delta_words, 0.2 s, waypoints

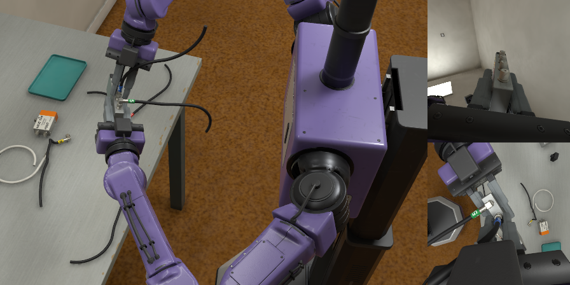R -166 899 862, -29 89 -34, -95 -24 18, 16. L -180 940 857, -20 0 98, -95 -26 -20, 24. Camera 2049, 3 78 63, 100 -4 0

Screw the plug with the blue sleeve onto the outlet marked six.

R left 8 up 3 near 3 tipaway 12 ccw 45 tipleft 3 L right 1 up 1 near 1 tipaway 0 close 24
